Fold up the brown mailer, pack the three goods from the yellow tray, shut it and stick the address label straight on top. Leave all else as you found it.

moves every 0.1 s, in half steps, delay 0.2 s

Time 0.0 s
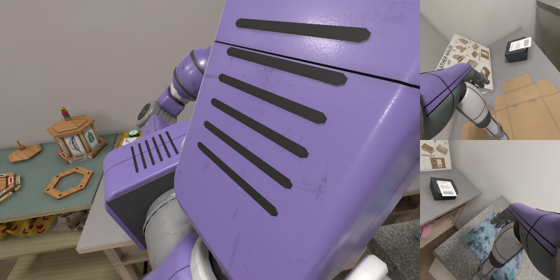C535 R588566300500600500592500540096t515488623i521606624m504606625r487607622e588536219 L535579402500600500408500460096t515512623i521394624m504394625r487393622e455578391

hold
R500494500e504504505 L500494500
R499478498e509506511 L500480500e497480500
R497462500e510498515 L499462498e496460498
R498450501e507486515 L499448498e493444498
R500448500e503478513 L500446500e490438498
R502452499e502476512 L501452502e490442498
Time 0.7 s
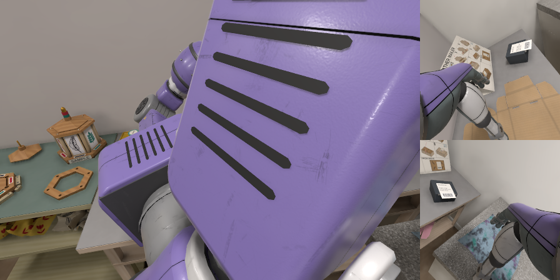C535 R588560300500600500592500540096t515488623i521606624m504606625r487607622e589536221 L535574402500600500408500460096t515512623i521394624m504394625r487393622e455573391

R501458502e502476509 L501458502e492448496
R501474502e502482506 L501472502e496466498
Re504496505 Le498488501
hold
hold
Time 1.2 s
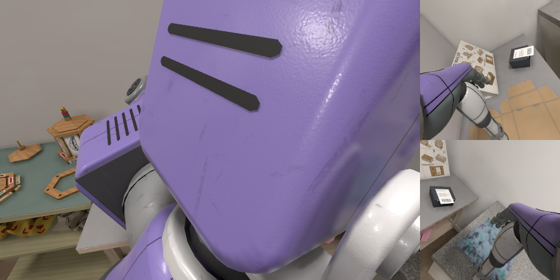C535 R588550300500600500592500540096t515488623i521606624m504606625r487607622e589531224 L535563402500600500408500460096t515512623i521394624m504394625r487393622e453559391

R500498500
hold
L500500500 B499500501
B496502508
B491505518
B484508531
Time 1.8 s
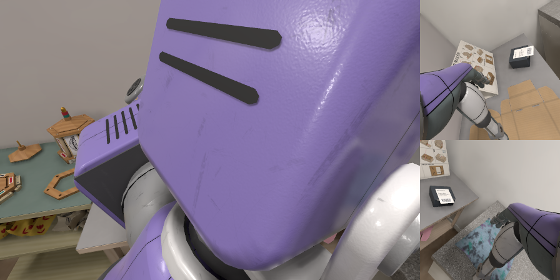C535 R588550300500600500592500540096t515488623i521606624m504606625r487607622e590531224 L535563402500600500408500460096t515512623i521394624m504394625r487393622e453559391

B478510543
B473512554
B468514562
B464516570
B460517576
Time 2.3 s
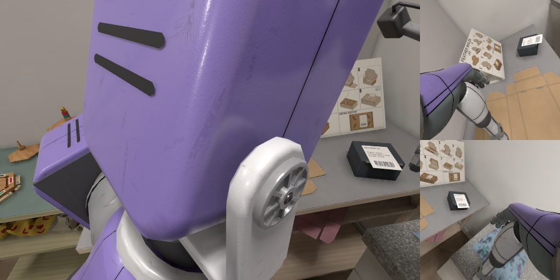C535 R574550313500600500586500551096t515488623i521606624m504606625r487607622e584531238 L509564408500600500414500449096t515512623i521394624m504394625r487393622e428559387

B459518579
B458518581
B458518582
B458517581
B459517579
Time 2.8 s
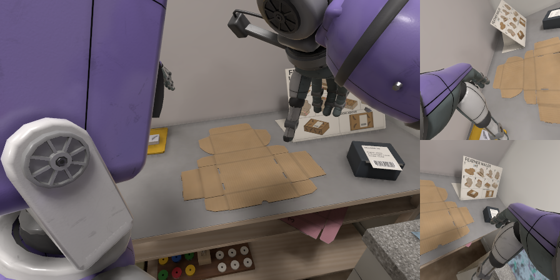C535 R535550335500600500569500572096t515488623i521606624m504606625r487607622e565531266 L447564410500600500431500428096t515512623i521394624m504394625r487393622e375559368

B462516574
B466515566
B471513557
B476511547
B481509538
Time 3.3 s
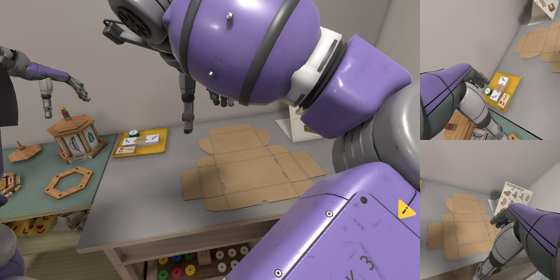C535 R491550346500600500547500588096t515488623i521606624m504606625r487607622e539531288 L386563394500600500453500412096t515512623i521394624m504394625r487393622e329559334

B487507526
B494503513
hold
hold
hold
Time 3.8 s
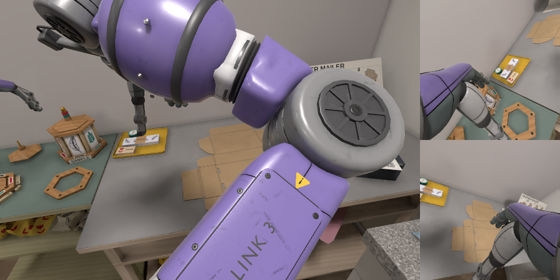C535 R471550347500600500536500593096t515488623i521606624m504606625r487607622e526531296 L361563382500600500464500407096t515512623i521394624m504394625r487393622e312559316

hold
hold
hold
hold
L501502502
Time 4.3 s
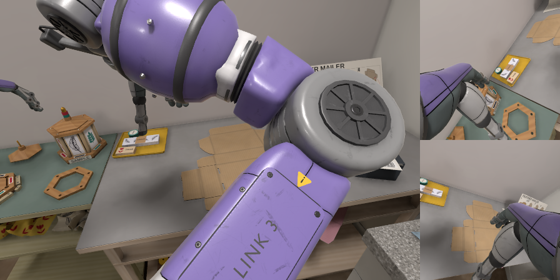C535 R472550348500600500536500593096t515488623i521606624m504606625r487607622e526531296 L362564383500600500464500407096t515512623i521394624m504394625r487393622e312559316

L502506509500498497500
L503516520501498492500
L509530534502496486500e510534512
L515544547501494482500e515548519
L525554560501494479500e522554524
L537564568502494478500e528556529
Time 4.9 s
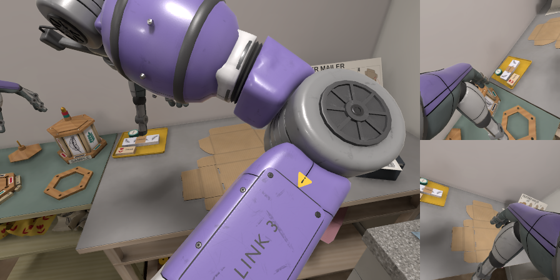C535 R472550348500600500536500593096t515488623i521606624m504606625r487607622e526531296 L363567386505600500465502406096t515512623i521394624m504394625r487393622e312562317

L554574574502494478500e539564536
L574586579504496476500e551570541
L597588579505500478500e562566545
L622590576508504481500e571558551
L649584571512506486500e583552556
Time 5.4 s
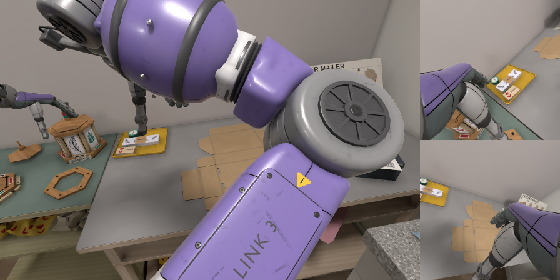C535 R472550348500600500536500593096t515488623i521606624m504606625r487607622e526531296 L375584404525597502471510405096t515512623i521394624m504394625r487393622e321577325

L669574557514512489500e593544556
L686562543517516492500e601534555
L693548527522520495500e602520551
L701536511526524500500e607510547
L694520496530526502500e605498542
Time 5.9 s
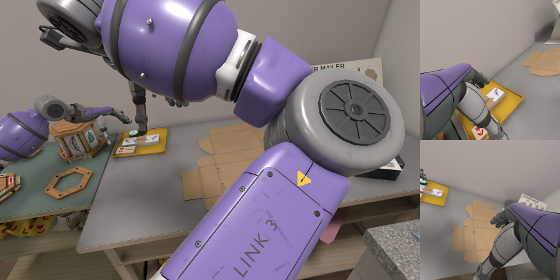C535 R472550348500600500536500593096t515488623i521606624m504606625r487607622e526531296 L413604421537593507465521409096t515512623i521394624m504394625r487393622e343589340

L683510482531528503500e597492535
L668502473531528503500e592486529
L647496469529526505500e582482522
L623490468528524503500e569480516
L596492469522520502500e554484510
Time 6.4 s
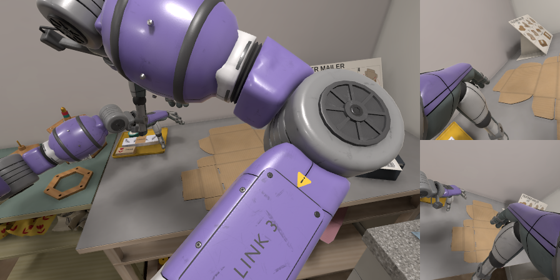C535 R472550348500600500536500593096t515488623i521606624m504606625r487607622e526531296 L461609421538590520445540427096t515512623i521394624m504394625r487393622e369588350

L570494475517516502500e541486506
L547496483512510503500e525490503
L521498491
L507498497503502500500
hold
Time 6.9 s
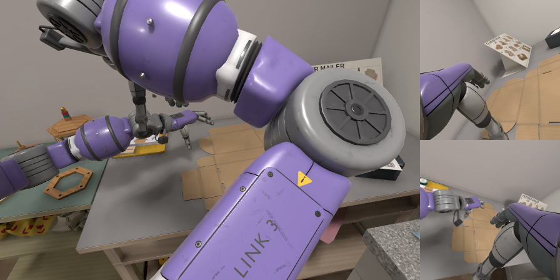C535 R472550348500600500536500593096t515488623i521606624m504606625r487607622e526531296 L484607414539587531433549445096t515512623i521394624m504394625r487393622e382584353

hold
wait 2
R496504501498502507500
R488510502495504519500
R481516505491508533500e512518496
R474520506488512546500e515518490
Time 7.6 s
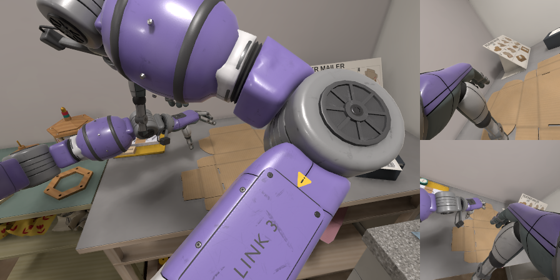C535 R471550348499600500537501593096t515488623i521606624m504606625r487607622e526532296 L485607414539587531432550446096t515512623i521394624m504394625r487393622e383584353

R465520508482518561500e518528491
R459512507476524573500e518538493
R456502509471530585500e520540489
R458486515462538597500e525548483
R469468525455548607500e525550480
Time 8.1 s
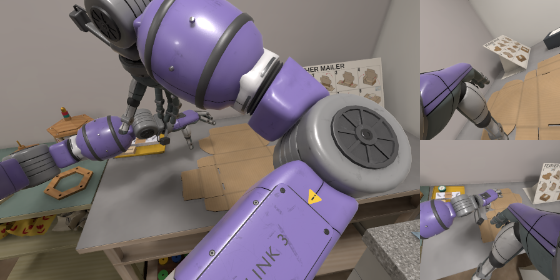C535 R462554349455588489541531585096t515488623i521606624m504606625r487607622e530538294 L485607414539587531432550446096t515512623i521394624m504394625r487393622e383584353

R487446538444558619500e529558472
R517430556433564628500e526560472
R557420575423568634500e527560463
R604424591416568639500e524558460
R654438602410568647500e523558456
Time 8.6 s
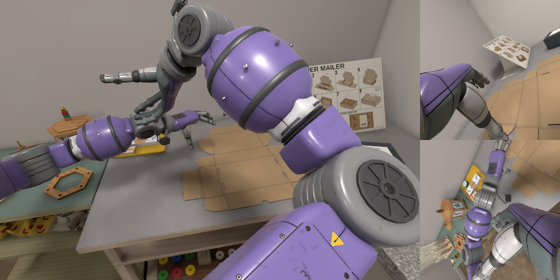C535 R454541357400507504507590542096t515488623i521606624m504606625r487607622e536551289 L485607414539587531432550446096t515512623i521394624m504394625r487393622e383584353

R703468606406566652500e521558453
R746504603407564659500e517558451
R760544591416562657500
R739578578428558647500
R699598563444554635500
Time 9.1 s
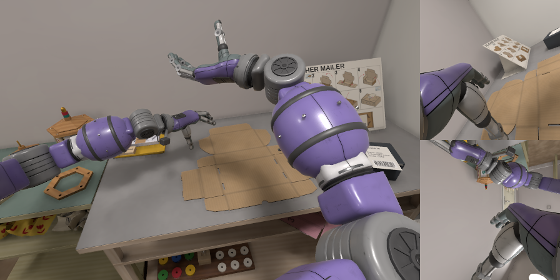C535 R499526386472444578411545501096t515488623i521606624m504606625r487607622e542565278 L485607414539587531432550446096t515512623i521394624m504394625r487393622e383584353

R675614549454554629500
R652624530465552620500
R638634510474552615500e483544511
R620636493481550605500e483538508
R603630482490550593500e485534507
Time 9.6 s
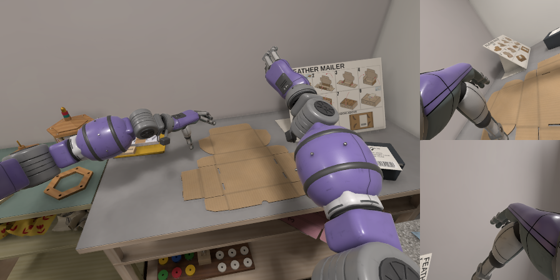C535 R553554402550510586431444546096t515488623i521606624m504606625r487607622e540575276 L485607414539587531432550446096t515512623i521394624m504394625r487393622e383584353

R584624471492550583500e487530506
R568614466498548571500e488526504
R555600463499544560500e490522503
R539582469499536547500e490518503
R529564472500528536500e493514503
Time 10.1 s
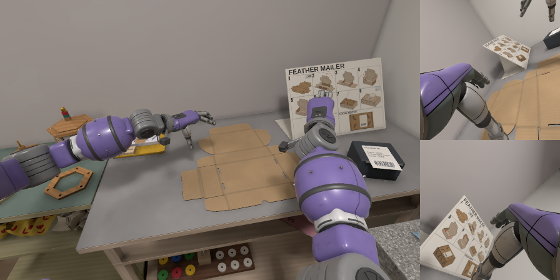C535 R579589395551563559515426565096t515488623i521606624m504606625r487607622e537583278 L485607414539587531432550446096t515512623i521394624m504394625r487393622e383584353

R519542479500520523500e494510502
R510526487500512513500e497506502
R502510496499506506500
R500500500
hold
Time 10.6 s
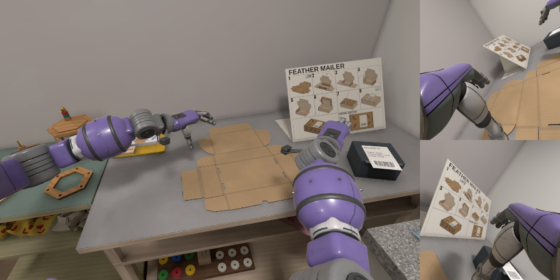C535 R586605389542576549550435558096t515488623i521606624m504606625r487607622e535587278 L485607414539587531432550446096t515512623i521394624m504394625r487393622e383584353

hold
R500538500 L500540500
R500570500 L500572500
R500564500 L500564500
hold
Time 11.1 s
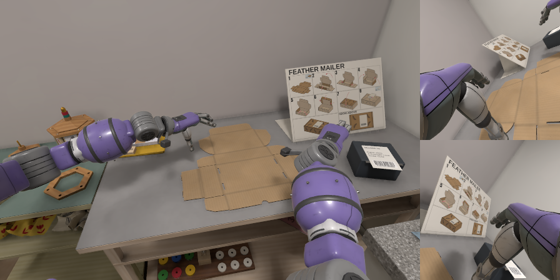C535 R586610388543577548551436558096t515488623i521606624m504606625r487607622e534588278 L485612414539587531432550446096t515512623i521394624m504394625r487393622e383585353

hold
hold
R501528502 L500528500
R502554503 L500554500
R500556503 L500556500
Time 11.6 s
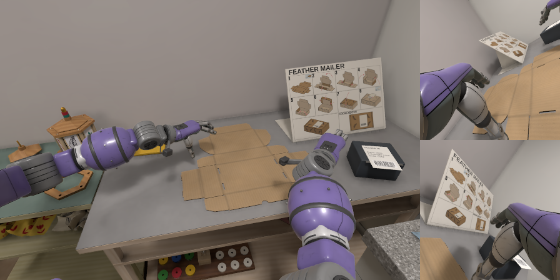C535 R586615388543576548550435557096t515488623i521606624m504606625r487607622e532591279 L485617414539587532432550446096t515512623i521394624m504394625r487393622e384589351

R500538500 L500538500
R500526500 L500526500
R500524500 L502524499
R500518500 L500518500
L500508500
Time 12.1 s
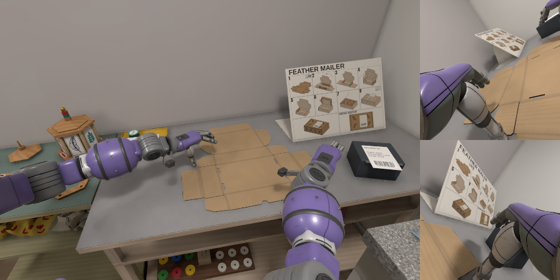C535 R586626389543577548550436558096t515488623i521606624m504606625r487607622e528595282 L485628414539587531432550446096t515512623i521394624m504394625r487393622e385593349

hold
hold
R495508504 L506508498
R491506507t500498499 L511508494
R488506510t501497499 L514506492t501501500
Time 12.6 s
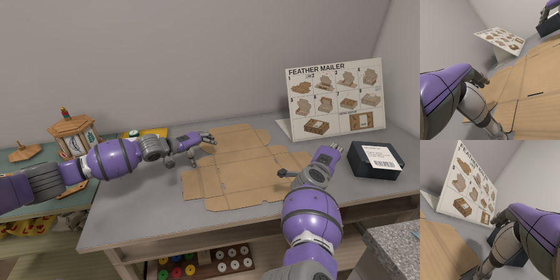C535 R586627389542577548551436558096t515489623i521606624m504606625r487607622e527596282 L485629414539587531432550446096t515511623i521394624m504394625r487393622e386594348

R485506510500498500500t504496499 L514506492t504501500
R469506497497490500500e516502475 L499506496500502500500t505501500
R452508482493480501500t505495499 L483508498498504501500t506501500
R443508471490474500500 L473508501497506502500t506502500
R439508472490472503500t505493498 L470508501497506502500
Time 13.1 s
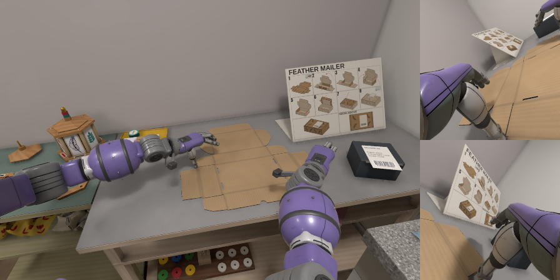C535 R581627389540578549548437561096t514491624i521606624m504606625r487607622e528596281 L486629412538587531431549447096t514510623i521394624m504394625r487393622e387594348

R436508472490472503500t506493498 L468508502498506504500t503504499
R438508473490474503500t507492498 L470508501498506504500
R435510470490474503500t508493498 L470508501498506504500e472474512
R435510470490474503500t509493498 L468510502495506504500t502503499e474472513
R433510471490474503500 L468510502495508504500
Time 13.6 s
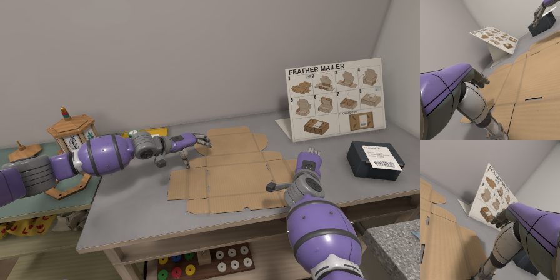C535 R566628382529582549532443576096t511489623i521606624m504606625r487607622e537592267 L479630412536589527426545450096t516512623i521394624m504394625r487393622e380590351

R435510473488474504500t510494498 L470508501498508504500
R436510474488474504500t511495498 L470508501498506504500
R436510472490474503500 L469510499497506505500
R433510471491476505500t511498500 L469510499497506505500t502502499
R435508470491476505500t511500500 L469508499497506505500
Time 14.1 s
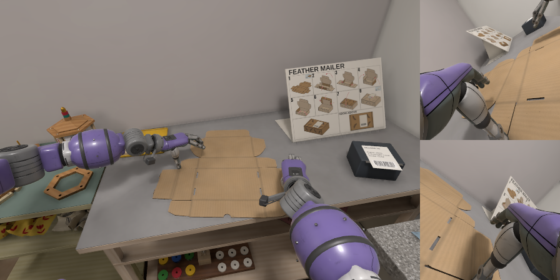C535 R551629374517587546514452586096t515484621i521606624m504606625r487607622e542585258 L471630413534591522422541453096t515513623i521394624m504394625r487393622e374583353

R435510473491476505500t511501501 L469508499497508502500
R438510473490478503500t508502501 L472508500497508502500e481486502
R436510472490478503500t506503501 L470508498497506505500e483488501
R435510470490476503500t506502501 L470508498497506505500e483494498
R438510470493476503500t506502501 L470508498497508505500t504502499e482500497
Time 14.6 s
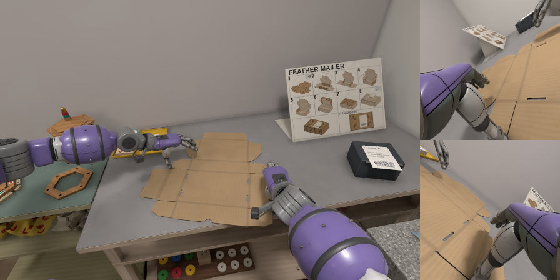C535 R535630367507591541496460591096t517485622i521606624m504606625r487607622e546578254 L464631412531593518417536457096t515512622i521394624m504394625r487393622e369578354

R438508470493478503500t505502501 L470508498497508505500e485504497
R438508470490478503500t505502501 L469508497497508505500t502501499e481504495
R437508469490478503500t505501500e504474505 L469508497497508505500t500501500e482504494
R438508470490478503500 L469508497497508505500t497500500e482504494
R438506470493478503500 L469508497497508505500e482500494
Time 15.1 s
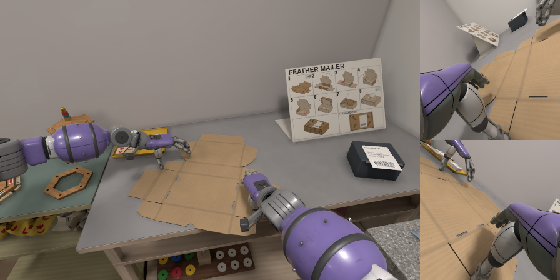C535 R520632359498594533477467592096t517488623i521606624m504606625r487607622e547572253 L456632412528595514413531462096t518511622i521394624m504394625r487393622e365577354

R439506472493478503500t503500500 L469508497497506505500t502502499
R441506471491478502500 L468508495497508505500t498502498
R441506471491478502500 L469506494497508502500t502503499
R443506471491480502500t501502500 L471506495497506502500t497502499
R463502483494488502500 L479506496t503502500
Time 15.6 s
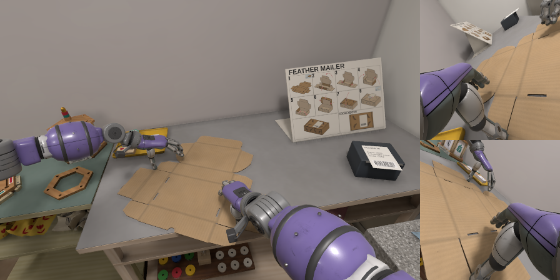C535 R504633351491596525460474588096t518487623i521606624m504606625r487607622e548567255 L449633411524597509409526467096t516507623i521394624m504394625r487393622e361577353

R487498493t501502501 L490502498498502501500
R503476495t501502501 L497482505t499502499
R509454493t500503501 L500458510t502504499
R509440493t496500500 L500440510t500504500
R503442495t496498500 L499440506t495503500
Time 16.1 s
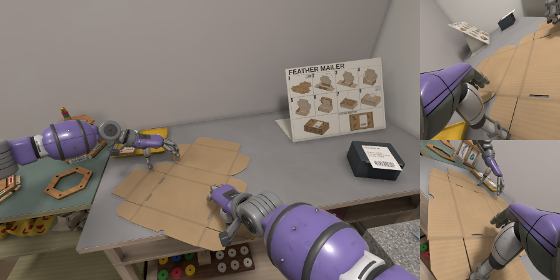C535 R499630347488597521454476585096t520490623i521606624m504606625r487607622e548565255 L446631411523597508408524469096t516507623i521394624m504394625r487393622e359577352

R502464499 L498462501t496503500
R500486500 Lt500502500
Rt499500500
Lt501500500
L500500500
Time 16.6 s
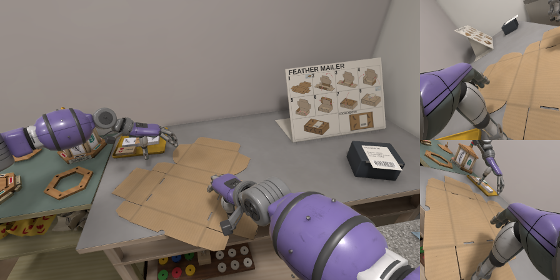C535 R500621346488597521454476585096t516488623i521606624m504606625r487607622e549561251 L445621412523597508408524469096t515512623i521394624m504394625r487393622e358573353

Ri499500500m500493500r500498500
Ri497500500m500467494r500480501
Ri495500500m501445473r501448487
Ri495500500m502450457r502439457
Rm502474461r502460448
Rm501492479r502487462
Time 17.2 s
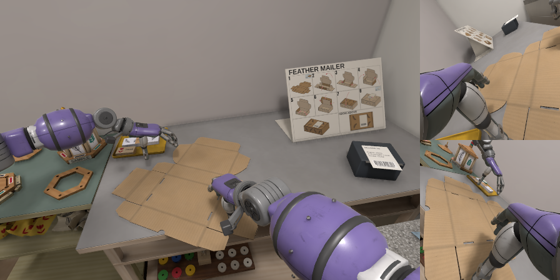C535 R500621346488597521454476585085t515488623i518605624m504570617r488580621e549561251 L445621412523597508408524469096t515512623i521394624m504394625r487393622e358573353

Rr501498487
Rm500499495r500500495
Rm500500496
R497502500t500503501i500491502 L502502496501502502500
R482504497503504500500t500508502i500486502r500500499 L506506482501510504500
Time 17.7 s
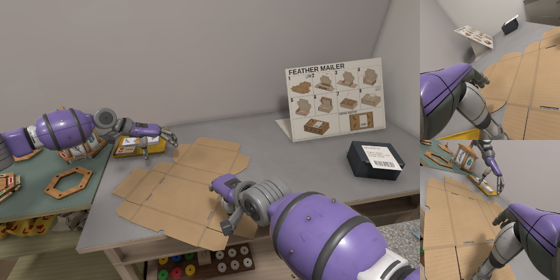C535 R500621346488597521454476585071t515488623i515605624m506543577r490539569e549561251 L445621412523597508408524469096t515512623i521394624m504394625r487393622e358573353

R465508492507508502500t500511501i500484497 L512508467499518508500
R457508488507508502500t500512500i500488492 L517510461500522510500
R457510488507508502500t500509497i500489485 L519512459500524510500e515494506
R456510489507510502500t500509493i501493488 L516512459500524510500
R456510489508510504500t501511485 L516510459500522510500
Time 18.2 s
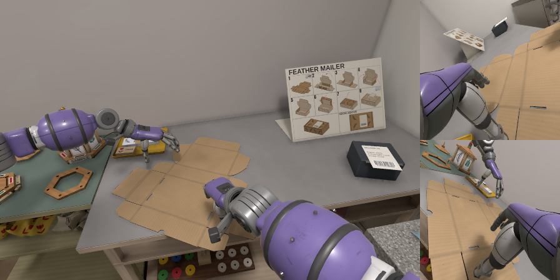C535 R494622345488596524457473586050t515500625i515586621m506543574r490540566e549564251 L447623406519598506404520479096t515512623i521394624m504394625r487393622e359573353

R456508489508510504500t501510487i500500499 L516512456499522511500
R457510488507510502500t500508499i501493496m500500499r500500499 L517512458499524511500
R458510490507510502500t499498503i500499498m501500500r501500500 L517512461499524508500
R458508490507510502500t500500498i500501500m501500500r501500500e492532512 L516512459499522508500
R457508488507510502500t500508493i500495499m500500498r500500499 L515512458500522510500
